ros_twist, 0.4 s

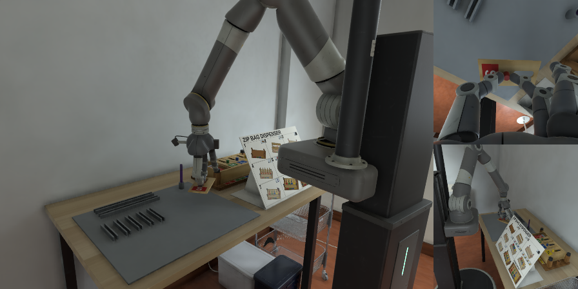R 400 280 139, 6 -7 -100, 70 -71 9, 10, tips 0 -16 176, 30 97 175, 0 18 178, -30 104 173. Base. Camera -404 749 493, 81 -54 -24, -55 -84 2

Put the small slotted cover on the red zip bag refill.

twist: {linear: {x: 0.215, y: -0.200, z: 0.033}, angular: {x: 0.02, y: 0.01, z: 0.88}}
gripper: {position: 0.000}
thumb: {thumb_x: 0.000, thumb_y: 0.000, thumb_z: 0.000}
index: {index_x: 0.000, index_y: -0.003, index_z: 0.001}
middle: {middle_x: 0.000, middle_y: 0.000, middle_z: 0.000}
ring: {ring_x: 0.000, ring_y: 0.000, ring_z: 0.000}
cmd_vel: {linear: {x: 0.000, y: 0.000}, angular: {z: 0.000}}
